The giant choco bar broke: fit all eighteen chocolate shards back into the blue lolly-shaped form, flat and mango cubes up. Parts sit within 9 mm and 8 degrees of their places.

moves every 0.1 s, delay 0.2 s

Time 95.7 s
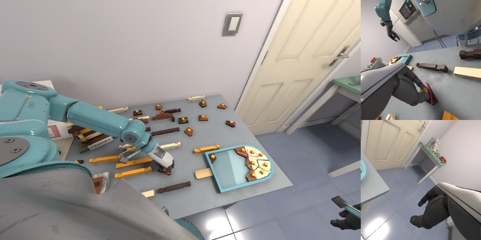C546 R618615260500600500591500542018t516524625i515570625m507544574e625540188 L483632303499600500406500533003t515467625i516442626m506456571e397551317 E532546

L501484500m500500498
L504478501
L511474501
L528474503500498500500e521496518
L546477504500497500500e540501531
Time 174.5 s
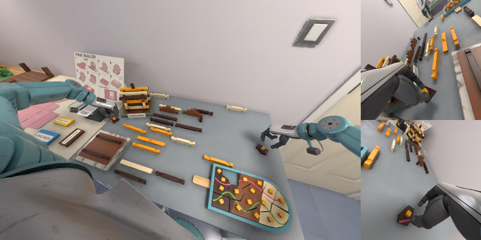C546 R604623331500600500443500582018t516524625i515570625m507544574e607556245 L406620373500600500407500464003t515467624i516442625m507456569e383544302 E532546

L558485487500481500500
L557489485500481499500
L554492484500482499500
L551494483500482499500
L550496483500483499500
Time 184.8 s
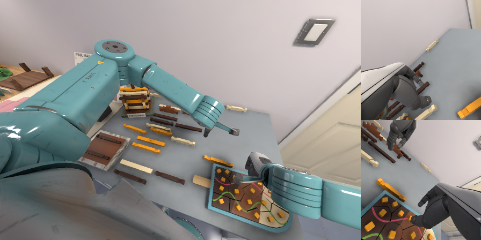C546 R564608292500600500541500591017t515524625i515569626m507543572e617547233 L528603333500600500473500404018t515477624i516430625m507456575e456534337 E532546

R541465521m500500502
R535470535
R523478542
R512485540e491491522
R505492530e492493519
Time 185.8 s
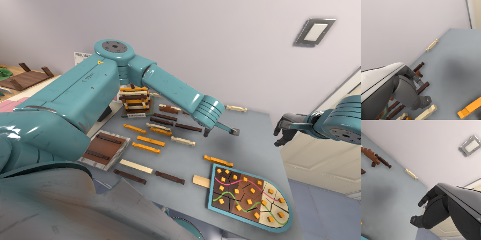C546 R584588313500600500541500591018t515523625i515570626m506543574e618535231 L528603333500600500472500404018t515477624i516430625m507456575e456534337 E532546

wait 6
R499500500
hold
hold
hold
hold
hold
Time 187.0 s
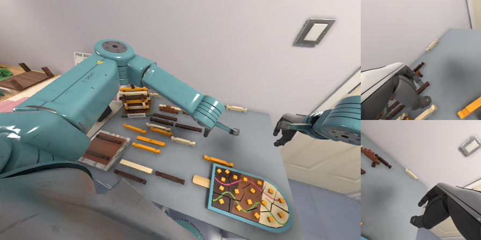C546 R584588313500600500541500591018t515523625i515570626m506543574e618535231 L528603333500600500473500404018t515477624i516430625m507456575e456534337 E532546

hold
hold
hold
hold
hold
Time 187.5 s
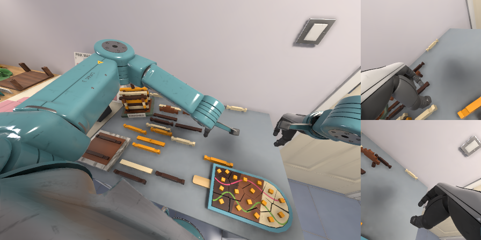C546 R584588313500600500541500591018t515523625i515570626m506543574e618535231 L528603333500600500473500404018t515477624i516430625m507456575e456534337 E532546

done
